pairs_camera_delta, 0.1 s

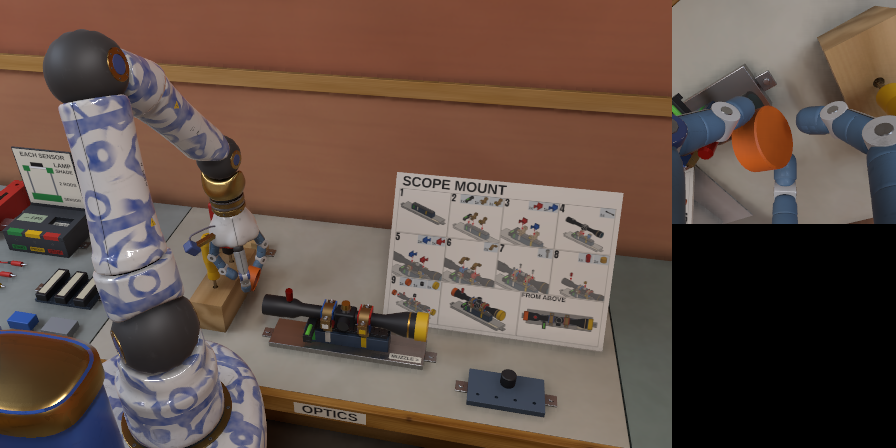R -175 96 1217, 8 83 56, -28 -52 81, 38, tips 0 -31 146, 16 9 143, -27 17 147. Base. Camera 915, -3 -82 -57

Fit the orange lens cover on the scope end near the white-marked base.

position x=+3 y=+13 z=+8 rotation rx=+0.0 ry=+0.0 rz=+0.0 grip=-15 thumb thumb_x=+0 thumb_y=+10 thumb_z=-3 index index_x=+0 index_y=+0 index_z=+0 middle middle_x=+8 middle_y=-13 middle_z=-4 | base forward=+0 left=+0 turn_left=+0.0
